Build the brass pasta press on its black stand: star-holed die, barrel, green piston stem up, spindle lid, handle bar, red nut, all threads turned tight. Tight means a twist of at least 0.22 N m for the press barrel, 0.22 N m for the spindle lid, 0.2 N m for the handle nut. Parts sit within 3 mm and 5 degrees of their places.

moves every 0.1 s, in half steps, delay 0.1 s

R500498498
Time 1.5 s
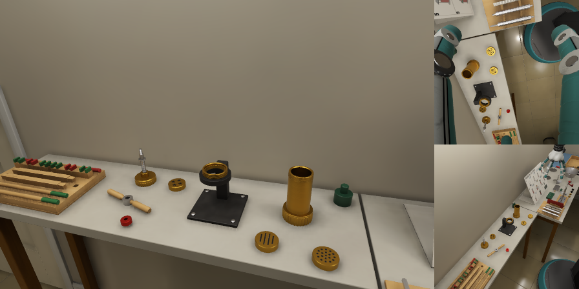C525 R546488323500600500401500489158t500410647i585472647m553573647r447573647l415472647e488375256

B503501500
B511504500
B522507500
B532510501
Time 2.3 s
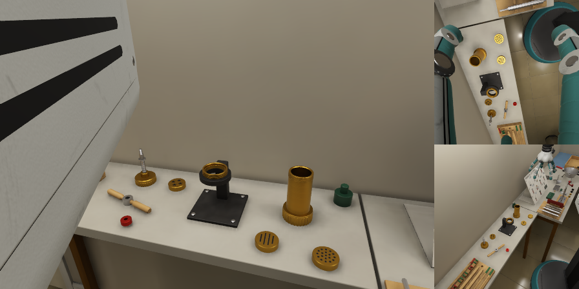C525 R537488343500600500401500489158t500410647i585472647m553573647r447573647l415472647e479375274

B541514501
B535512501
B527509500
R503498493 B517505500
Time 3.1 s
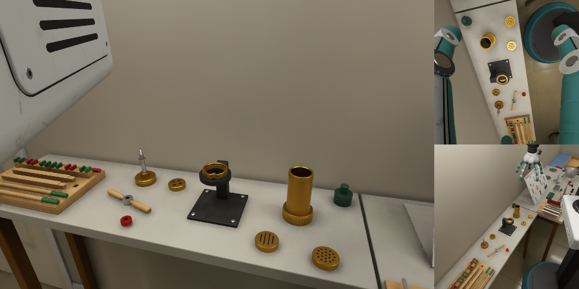C525 R528488361500600500401500489158t500410647i585472647m553573647r447573647l415472647e469375295

hold
hold
hold
hold
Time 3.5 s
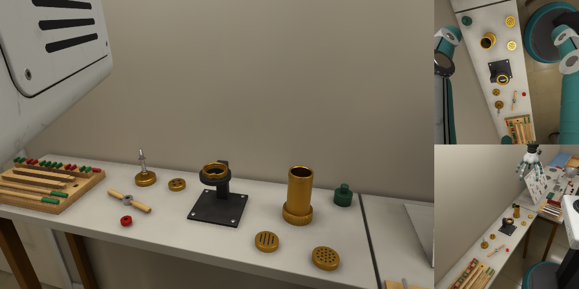C525 R528488362500600500401500489158t500410647i585472647m553573647r447573647l415472647e469375296

hold
R493502504t500503500i497501500m498497500r502497500l503501500
R483510514t500507500i493502500m496494500r504494500l507502500
R469532525t500510500i491503500m495492500r505492500l509503500
R458552534500502500500t500510500i490503500m494492500r506492500l510503500
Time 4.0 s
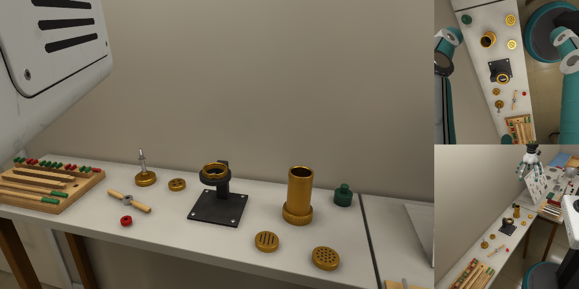C525 R526489364500600500401500489156t500414647i582473647m550569647r450569647l418473647e469375296

R452562541t500509500i490503500m494492500r506492500l510503500
R446564544500502500500t500506500i490503500m494492500r506492500l510503500
R444564545t500505500i490504500m494491500r506491500l510504500
R444564545502502500500t500505500i490504500m494491500r506491500l510504500
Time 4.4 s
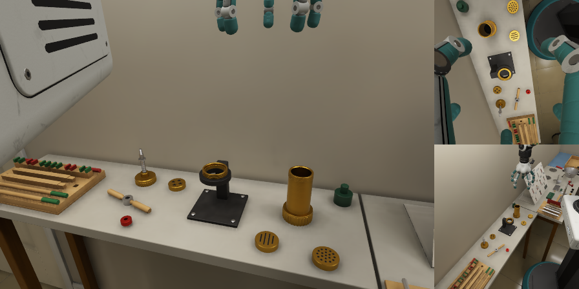C525 R516502373500600499400500490131t500426647i569477647m543559647r457559647l431477647e471378305

R444564545t500507500i490504500m493491500r507491500l510504500
R444564545502502502500t500508500i489503500m493491500r507491500l511503500
R446564544t500508500i489503500m493491500r507491500l511503500
R446566544500502500500t500508500i489503500m493491500r507491500l511503500
